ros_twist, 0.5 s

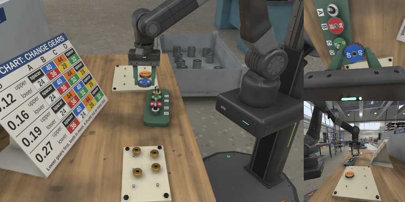R 509 -164 95, 0 -1 -100, 84 -54 0, 52. Camera 924 622 529, -43 -75 -50, -87 49 0

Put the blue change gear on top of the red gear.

twist: {linear: {x: -0.010, y: 0.138, z: -0.016}, angular: {x: 0.00, y: 0.00, z: 0.00}}
gripper: {position: 0.042}
